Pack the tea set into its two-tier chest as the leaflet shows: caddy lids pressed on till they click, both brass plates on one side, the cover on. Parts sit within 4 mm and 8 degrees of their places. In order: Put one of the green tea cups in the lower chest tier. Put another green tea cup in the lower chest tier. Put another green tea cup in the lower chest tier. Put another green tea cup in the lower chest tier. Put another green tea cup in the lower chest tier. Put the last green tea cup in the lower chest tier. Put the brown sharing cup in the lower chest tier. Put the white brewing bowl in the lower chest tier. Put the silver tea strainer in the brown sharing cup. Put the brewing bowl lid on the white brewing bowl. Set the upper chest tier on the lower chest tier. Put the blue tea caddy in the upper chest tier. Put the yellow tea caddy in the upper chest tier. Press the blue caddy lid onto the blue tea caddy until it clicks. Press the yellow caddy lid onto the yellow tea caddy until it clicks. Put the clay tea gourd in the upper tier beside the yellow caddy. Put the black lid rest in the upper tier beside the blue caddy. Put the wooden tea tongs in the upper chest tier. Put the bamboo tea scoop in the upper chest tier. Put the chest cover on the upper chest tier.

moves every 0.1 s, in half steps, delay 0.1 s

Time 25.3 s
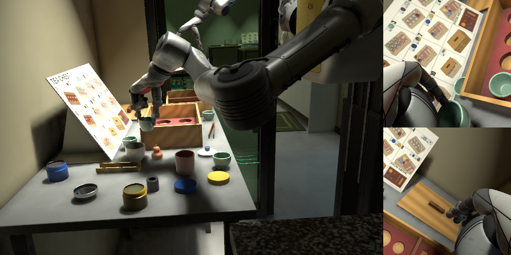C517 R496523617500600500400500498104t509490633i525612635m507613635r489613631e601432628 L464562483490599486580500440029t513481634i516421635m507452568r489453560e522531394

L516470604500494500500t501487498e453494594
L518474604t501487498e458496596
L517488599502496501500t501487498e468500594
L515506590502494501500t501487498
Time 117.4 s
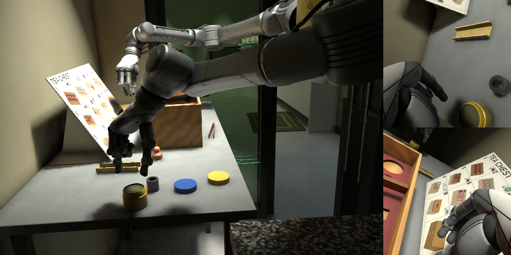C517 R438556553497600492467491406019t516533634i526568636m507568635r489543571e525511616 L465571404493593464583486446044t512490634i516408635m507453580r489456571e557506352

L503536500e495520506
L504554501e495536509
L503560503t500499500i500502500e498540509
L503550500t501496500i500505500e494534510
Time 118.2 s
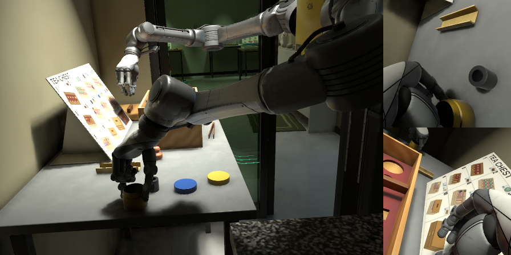C517 R438556553497600492467491406019t516533634i526568636m507568635r489543571e525511616 L465586404493593464583486446032t513483635i516415636m507453580r489456571e556514354

Lt500497499i501508499m500500499r500500499
Lt500489498i502516498m500500497r500500497
L502498501t501481497i502520496m500500496
Lt501481497i502517497r500500497
Lt502478496i502520496m500500497r500500497
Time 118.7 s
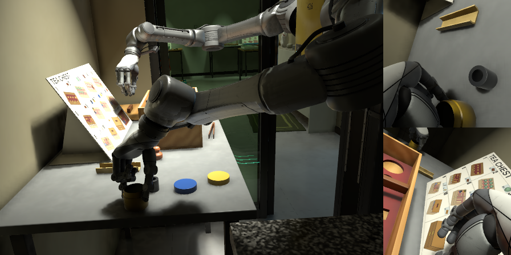C517 R438556553497600492467491406019t516533634i526568636m507568635r489543571e525511616 L465586404493593464583486446032t513484634i517419635m507453577r489456569e556514353

Lt502478496m500500497r500500497
L502498501t501479497m500500497r500500497
Lt501479497m500500497r500499497
Lt501479497m500500497r500499497
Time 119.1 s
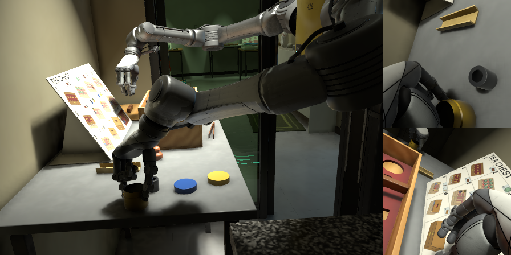C517 R438556553497600492467491406019t516533634i526568636m507568635r489543571e525511616 L465586404493593464583486446031t513483634i517418635m507453573r489456565e556514354

L502498501t501479497m500500497r500499497
Lt501479496m500500497r500499497
L502490501t501479496m500499498
L502476501t502479496m500499498r500499499
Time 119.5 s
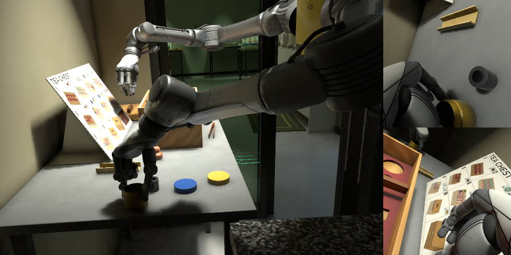C517 R438556553497600492467491406019t516533634i526568636m507568635r489543571e525511616 L465586404493593464583486446031t513483634i517418635m507453570r489455562e556514354

L502460515t502479496m500499499
L504448541t502480496m500499499
L506444566500502500500t502480496
L505444586t502479496i502521495
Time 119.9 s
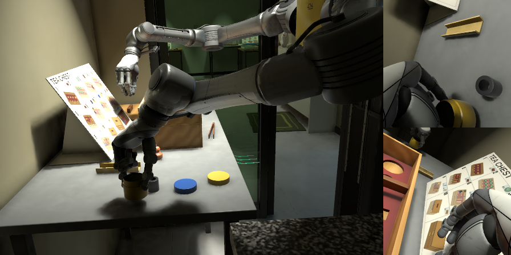C517 R438556553497600492467491406019t516533634i526568636m507568635r489543571e525511616 L466578410492593464583486446030t513482634i517419635m507452568r489454561e553511355

L504446596500502500500t502479496
L505448600500502500500t502479496
L507450602500502500500t502479496e434500549
L507452602500504500500t502479496e431496554
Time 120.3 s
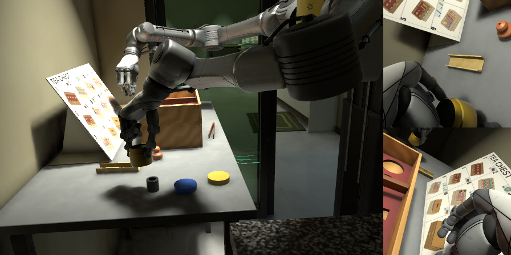C517 R438556553497600492467491406019t516533634i526568636m507568635r489543571e525511616 L466568427492593464582486445030t513482634i517419635m507451568r489454561e545512360

L505452600t502479496
L507452602t502479496
L504452602500502500500t502479496
L504452602500504500500t502479496
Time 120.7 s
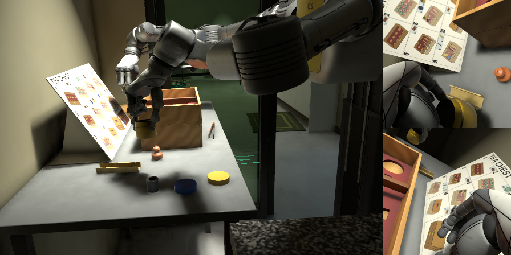C517 R438556553497600492467491406019t516533634i526568636m507568635r489543571e525511616 L467558448491593464581486444030t513482634i517419635m507451568r489454561e531512372

L505452600500504500500t502479496
L508450600t502479496e442480579
L508452600500502500500t502479496e444476586
L507454602500504500500t502479496e449478589
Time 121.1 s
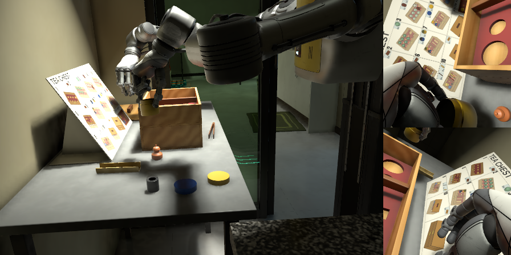C517 R438556553497600492467491406019t516533634i526568636m507568635r489543571e525511616 L468547473490593465580486442030t513482634i517419635m507451568r489454561e515507393

L505466600t502479496e457484589
L505480597502502501500t502479496
L507508583502502501500t502479496
L506538561t502479496
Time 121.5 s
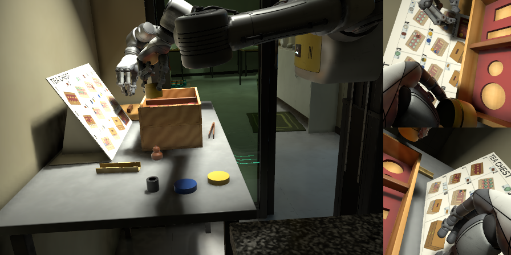C517 R438556553497600492467491406019t516533634i526568636m507568635r489543571e525511616 L469542494490593465579486440030t513482634i517419635m507451568r489454561e507506411

L504556535502502501500t502479496
L502556515t502479496
L503540503t502479496
L503520500t502479496
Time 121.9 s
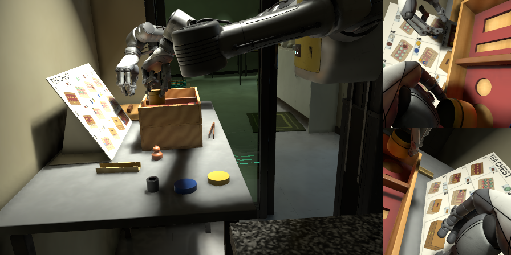C517 R438556553497600492467491406019t516533634i526568636m507568635r489543571e525511616 L469553501489593465579486440030t513482634i517419635m507451568r489454561e507513416

Lt502479496
Lt502479496
Lt502479496
Lt502479496
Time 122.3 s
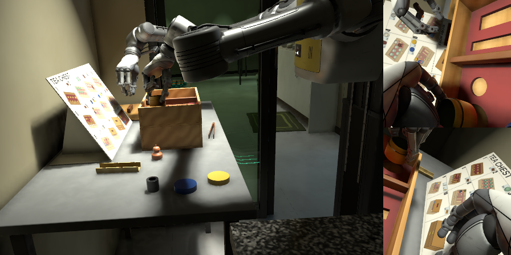C517 R438556553497600491467491406019t516533634i526568636m507568635r489543571e526511616 L469554502489593465578487439030t513482634i517419635m507451568r489454561e507513416

hold
L502498494
hold
hold
hold
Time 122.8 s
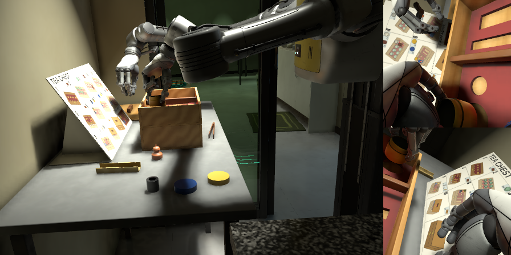C517 R438556553497600491467491406019t516533634i526568636m507568635r489543571e525511616 L469554501489593465578487439030t513482634i517419635m507451568r489454561e508513416

L501512496
L500528494498500499500
L500536494
L503534497
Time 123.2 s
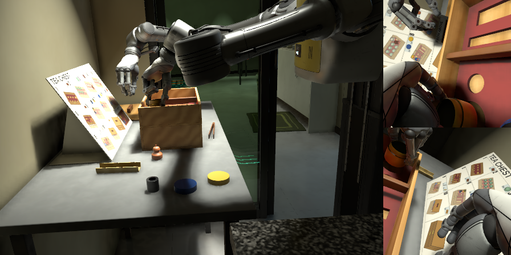C517 R438556553497600491467491406019t516533634i526568636m507568635r489543571e525511616 L469559500490593464578485440030t513482634i517419635m507451568r489454561e508516415

L503528497
L503520497502500501500
hold
L503502500
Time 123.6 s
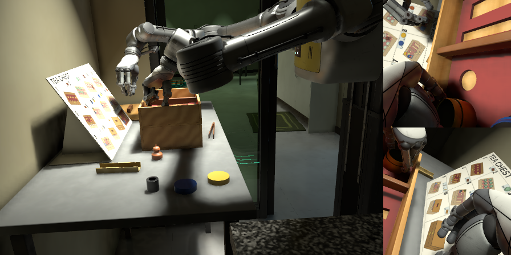C517 R438556553497600491467491406019t516533634i526568636m507568635r489543571e525511616 L469564500489593465578486440030t513482634i517419635m507451568r489454561e509519415

hold
hold
L505498497
L507498495
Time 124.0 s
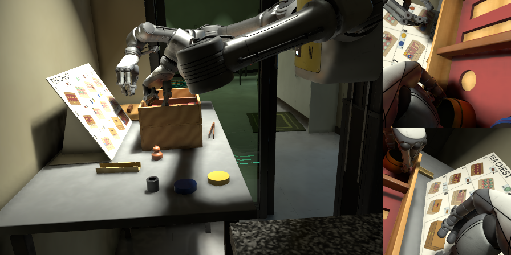C517 R438556553497600491467491406019t516533634i526568636m507568635r489543571e525511616 L469564500489593465578486440030t513482634i517419635m507451568r489454561e509519415

hold
Lt502485498i501516497
Lt500495500i500506500
Lt500501500i501500500
Li501500500
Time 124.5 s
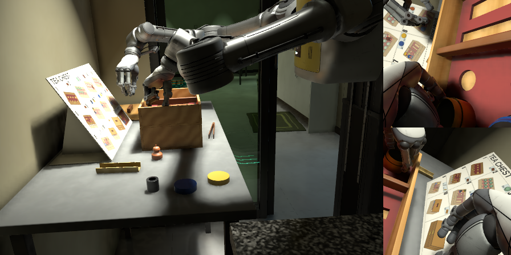C517 R438556553497600491467491406019t516533634i526568636m507568635r489543571e526511616 L469564500489593465578487439031t513482634i516417636m507451568r489454561e509519415

Lt500501500i501500500
Lt500501500
Lt500503500i500499500
Lt499505500i499495500m500501504r500501503
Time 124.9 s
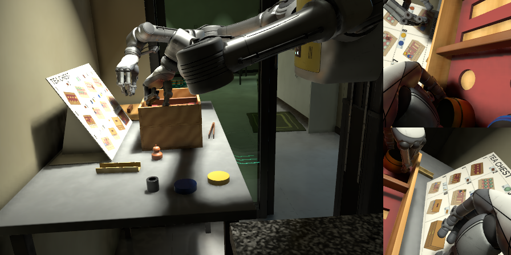C517 R438556553497600491467491406019t516533634i526568636m507568635r489543571e525511616 L469564500489593465578486439034t513483634i517415636m507451568r489454561e509519415

Lm500502507r500501506
Lm500502508r500503507
Lt500501500i500499500m500501508r500501506
Lr500501505
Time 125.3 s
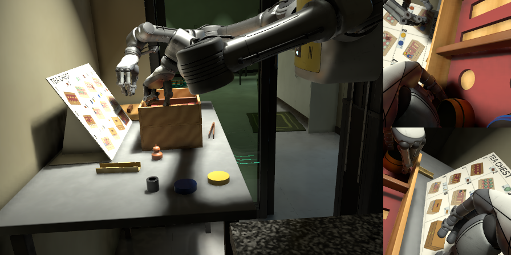C517 R438556553497600491467491406019t516533634i526568636m507568635r489543571e525511616 L470564500489593465578486439039t512488634i516411636m507453575r489456567e509519415

Lm500499504
hold
hold
hold
L501494498
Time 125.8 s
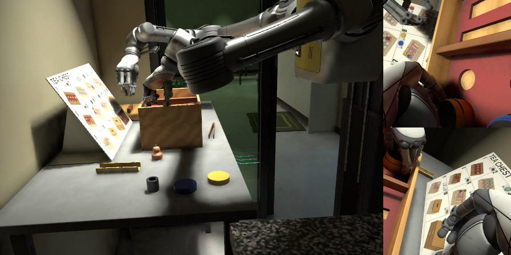C517 R438556553497600491467491406019t516533634i526568636m507568635r489543571e525511616 L470564500489593465578486439040t512488634i516411636m507453580r489457571e509519415

L500478500e495484503
L500456500e490468502
L500428497
L504414490501500498500t500503500i500497500
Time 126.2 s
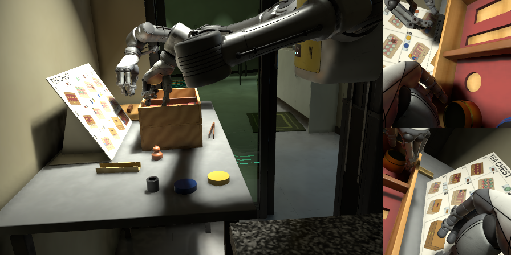C517 R438556553497600491467491406019t516533634i526568636m507568635r489543571e525511616 L469555500489593465578486439040t512488634i516411636m507453580r489457571e508513415

L510428474504500498500t499504500i500496500
L514454454508502497500
L521486428512502495500
L526510409515504492500
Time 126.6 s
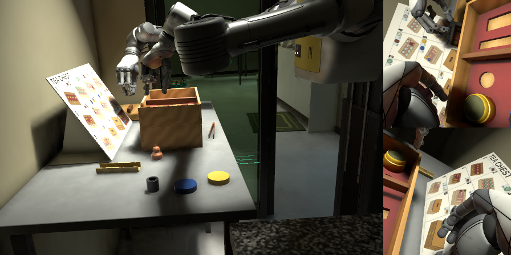C517 R438556553497600491467491406019t516533634i526568636m507568635r489543571e525511616 L472545492491595470577488438046t512492634i516407636m507453580r489457571e510509404

L530530399516504490500
L530538399516504490500
L529542400516504490500e582522391
L529542400515504492500e588512396
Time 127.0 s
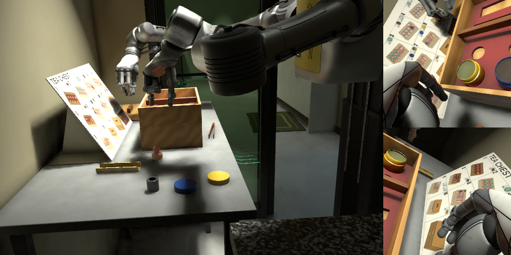C517 R438556553497600491467491406019t516533634i526568636m507568635r489543571e525511616 L477552474495598481575491434046t512492634i516407636m507453580r489457571e521514386

L529544400516504490500e594504401
L530544402516504490500
L529542400516504490500
L529542400516504490500
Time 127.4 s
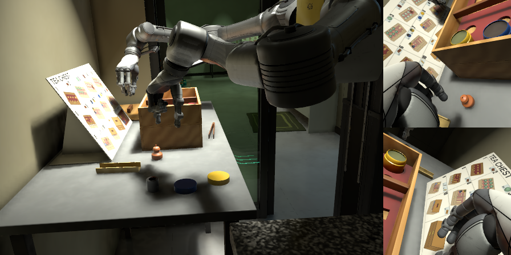C517 R438556553497600491467491406019t516533634i526568636m507568635r489543571e525511616 L484562451502600494572495430046t512492634i516407636m507453580r489457571e546515360

L527542402516504490500
L527542405516504490500
L527544405516504490500
L526544409514504491500
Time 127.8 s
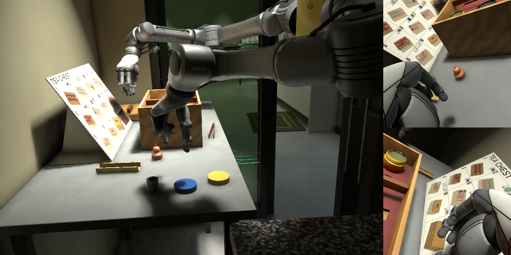C517 R438556553497600491467491406019t516533634i526568636m507568635r489543571e525511616 L489570433508600504569498428046t512492634i516407636m507453580r489457571e561510350

L521538431511504494500
L514530454507504495500
L508518478503502497500
hold
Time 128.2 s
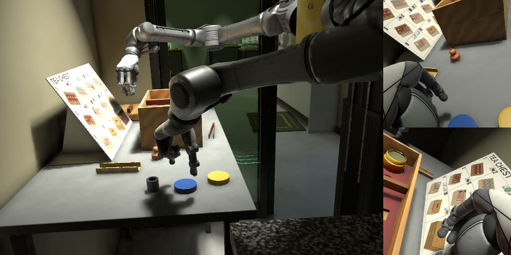C517 R438556553497600492467491406019t516533634i526568636m507568635r489543571e525511616 L492578420512599512567501426046t512492634i516407636m507453580r489457571e571504346

hold
L503498500
L503498500
L502502501
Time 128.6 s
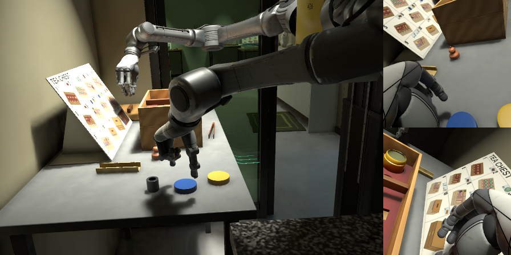C517 R438556553497600492467491406019t516533634i526568636m507568635r489543571e525511616 L493578420512599511567500426046t512492634i516407636m507453580r489457571e571504346

L502524501
L502548501
L502552501
L502542501500500500500i500501500
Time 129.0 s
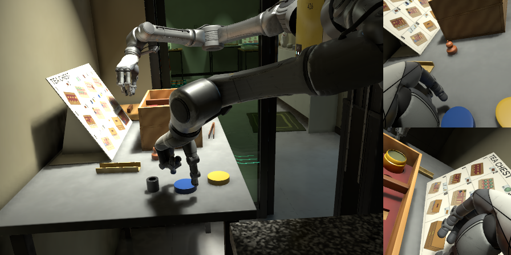C517 R438556553497600492467491406019t516533634i526568636m507568635r489543571e525511616 L492586420513598512567500426046t512492634i516407636m507453580r489457571e570510347

L503524500t501496500i500504500
Lt501493500i500508500
L502500501t502490500i500510500
Lt502490500i500510500
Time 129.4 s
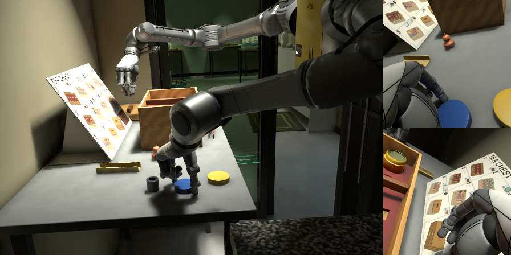C517 R438556553497600492467491406019t516533634i526568636m507568635r489543571e525511616 L492590420513598512567500426036t513486634i516414636m507453580r489457571e570512347

L502498501t501492500i500505500
Lt500498500i501506499
Lt500488498i502516497m500500497r500500497
Lt501477496i503526494
Lt502474495i503525494m500500496r500500497
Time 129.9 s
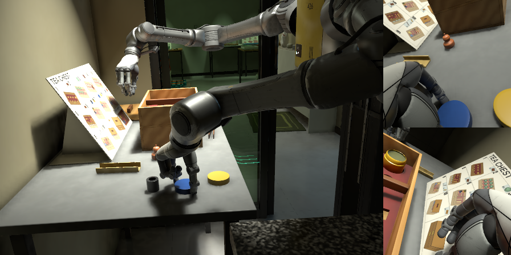C517 R438556553497600492467491406019t516533634i526568636m507568635r489543571e525511616 L492590420513598511567500426033t513485634i517418635m507453579r489457569e570512347

Lt502471494i503527493m500500497r500500497
Lt502471494m500500497r500500497
Lt502472494m500500497r500500497
L503498503t502472494m500500497r500499497
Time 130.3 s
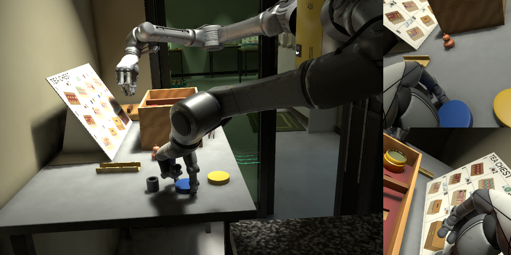C517 R438556553497600492467491406019t516533634i526568636m507568635r489543571e525511616 L492590420513598511567500426032t513484634i517418635m507453575r489457566e570512347

L502498504t502472494m500500497r500499497
Lt502472494i502527493m500500497r500499497
Lt502472494m500500497
Lt502472494m500500497r500499498
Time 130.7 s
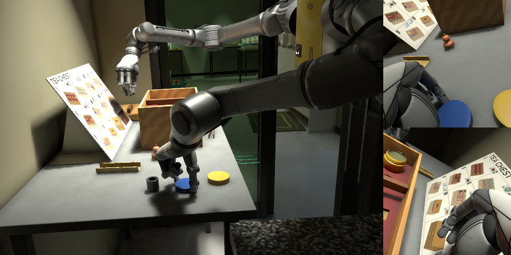C517 R438556553497600492467491406019t516533634i526568636m507568635r489543571e525511616 L492590420513598511567500426032t513484634i517418635m507452571r489456562e570512347

Lt502472494m500499498
L502488501t502472494m500499498r499498499
L503472503t502472494
L502452515500508500500t502472494
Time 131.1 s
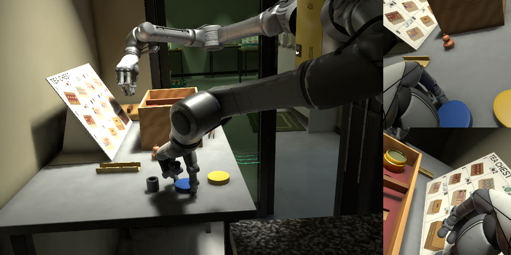C517 R438556553497600492467491406019t516533634i526568636m507568635r489543571e525511616 L492588420513599511567500426033t513484634i516418635m507452568r489454560e570511347

L501436535500520500500t502472494
L499432552500530500500t502472494
L500440567501536498500t502472494
L499452574501538498500t502472494
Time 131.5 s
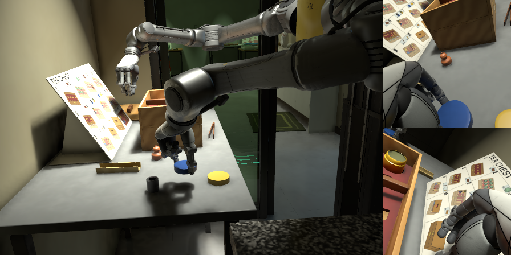C517 R438556553497600492467491406019t516533634i526568636m507568635r489543571e525511616 L492576428514599509555500416033t513484634i516418635m507451567r488453560e563507349

L499458574500540500500t502472494e426504536
L499460574500542500500t502472494e425506541
L501462575500540500500t502472494
L501464575500540497500t502472494
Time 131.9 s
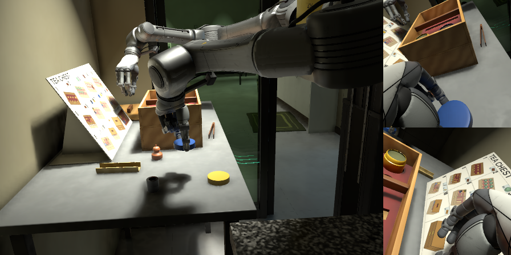C517 R438556553497600492467491406019t516533634i526568636m507568635r489543571e525511616 L492568444516599505528500404033t513484634i516418635m507451567r488453560e549509357

L501464572498540499500t502472494
L501462572500540500500t502472494
L501462572500540500500t502472494
L502462574501540498500t502472494
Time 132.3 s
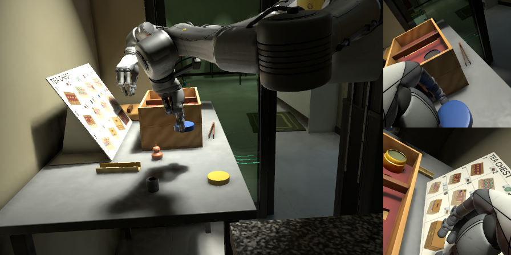C517 R438556553497600492467491406019t516533634i526568636m507568635r489543571e525511616 L492560459517598499499499400033t513484634i516418635m507451567r488453560e534510368

L502464574501540498500t502472494
L501464572500540500500t502472494
L501464572500540500500t501472494
L501464572500538500500t501472494e439486588
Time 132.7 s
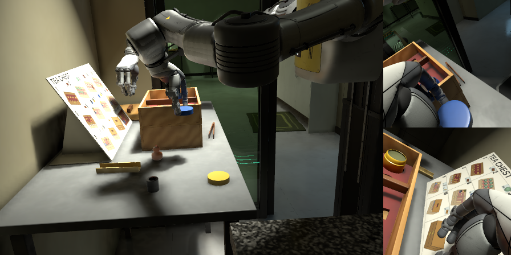C517 R438556553497600492467491406019t516533634i526568636m507568635r489543571e525511616 L492554472517598495473500404033t513484634i516418635m507451567r488453560e523509380

L501466572500538500500t501472494e445480587
L502470571500538500500t501472494
L504474572502540501500t501472494
L503490566502538501500t501472494
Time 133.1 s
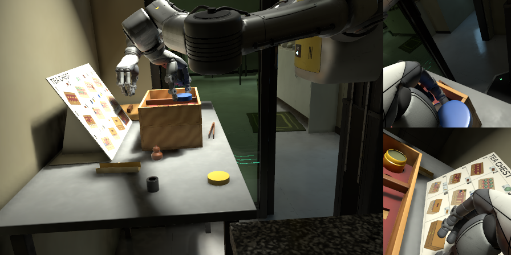C517 R438556553497600492467491406019t516533634i526568636m507568635r489543571e525511616 L492546489515598490444500417033t513484634i516418635m507451567r488453560e510505404

L503510558500532500500t501472494
L503528542499524502500t501472494
L503542524500514503500t501472494
L503538508502506501500t501472494
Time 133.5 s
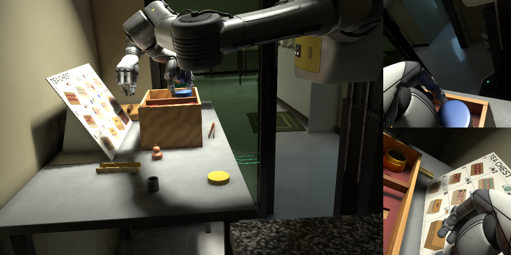C517 R438556553497600491467491406019t516533634i526568636m507568635r489543571e525511616 L492550501512598487427500432033t513484634i516418635m507451567r488453560e506508417

Lt501472494
L501502498t501472494
L501498498t501472494
Lt501472494
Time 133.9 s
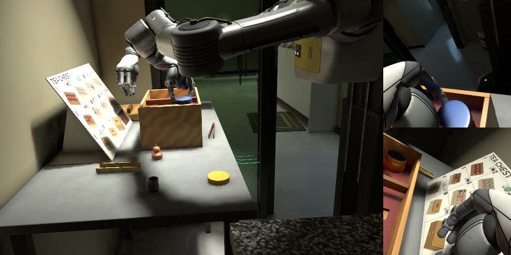C517 R438556553497600492467491406019t516533634i526568636m507568635r489543571e525511616 L492554501512598487426500433033t513484634i516418635m507451567r488453560e506510418

Lt501472494
Lt500472494
L502498494t500472494
Lt500472494
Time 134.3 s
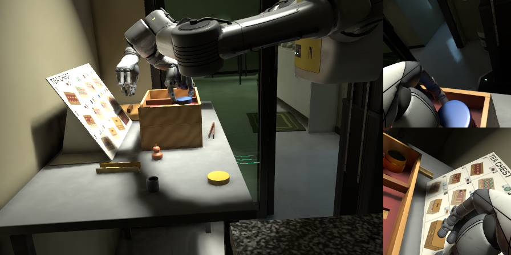C517 R438556553497600491467491406019t516533634i526568636m507568635r489543571e526511616 L491554501512598487426500433033t513484634i516418635m507451567r488453560e506510418

Lt500472494
Lt500472494
Lt500472494
L503500497t500472494
L501508498t500472494
L500516500500502500500t500472494
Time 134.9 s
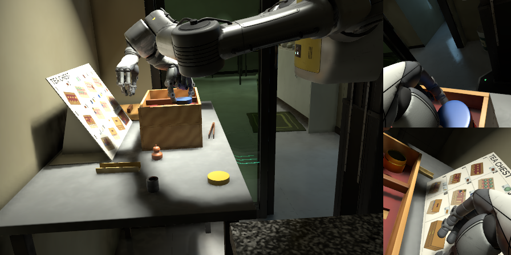C517 R438556553497600491467491406019t516533634i526568636m507568635r489543571e525511616 L491555501512598487426500433033t513484634i516418635m507451567r488453560e506510417

L500518500t500472494
L500516500t500472494
L501514498t500472494
L504514498t500472494
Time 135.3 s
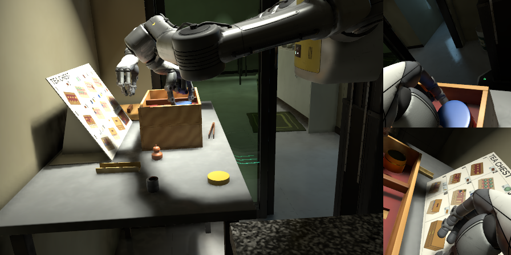C517 R438556553497600491467491406019t516533634i526568636m507568635r489543571e525511616 L491558501512598487426500433033t513484634i516418635m507451567r488453560e507512418

L504512498t500472494
L503512497t499472494
L501510498t499472494
L501512498t499472494
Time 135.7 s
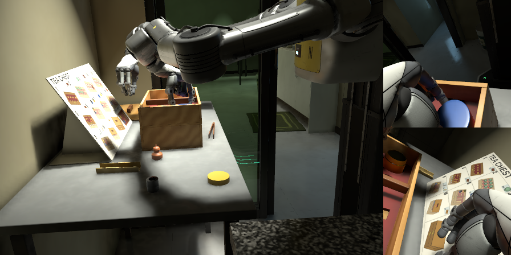C517 R438556553497600491467491406019t516533634i526568636m507568635r489543571e525511616 L491560501511598487426500433032t513484634i516419635m507451567r488453560e507514418

L503512497t499472494
L503512497t499472494
Lt499472494
Lt499472494
